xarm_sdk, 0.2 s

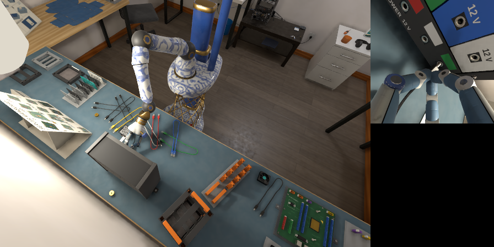R 719 -27 66, 84 -7 -53, 19 -89 42, 0, tips 0 -9 146, 3 3 145, -9 5 146. Base. Camera 946 373 953, -49 -18 -85, -44 89 7
arm.set_servo_cartesian([718.6, -26.9, 65.9, 141.7, -47.4, 42.0])
arm.set_gripper_position(0)
arm.move_thumb(0.0, -8.6, 145.7)
arm.move_index(2.9, 2.6, 144.6)
arm.move_middle(-9.2, 4.8, 145.7)
base.move(0.0, 0.0, 0.0)

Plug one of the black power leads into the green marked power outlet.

arm.set_servo_cartesian([720.4, -26.8, 68.6, 141.6, -47.5, 42.1])
arm.move_thumb(0.0, -0.9, 141.4)
arm.move_index(-6.6, -3.4, 138.1)
arm.move_middle(3.2, -1.6, 138.2)
base.move(0.0, 0.1, 0.0)
